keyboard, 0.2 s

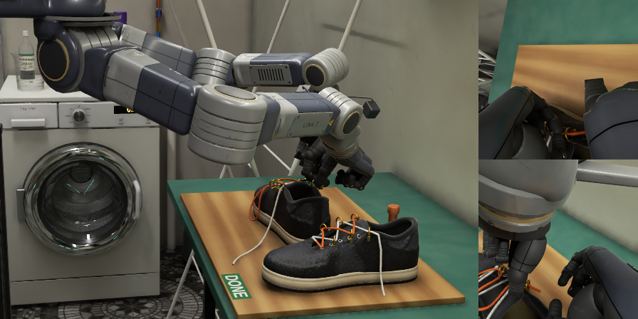R 185 408 1366, -30 88 38, 79 0 61, 9, tips 17 30 107, 18 65 108, 6 44 74, -10 40 66, -22 39 59. L 147 416 1415, -35 91 -21, -38 -35 -86, 0, tips 17 -38 106, 19 -50 108, 7 -45 63, -10 -43 56, -22 -42 51. Base. Camera 526, 1 25 97, 100 -3 0

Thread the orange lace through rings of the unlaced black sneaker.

R> a12 f8 w18 k1 e3 l3 x7 thumb 0 2 0 index 0 -2 0 L> index 0 1 -1
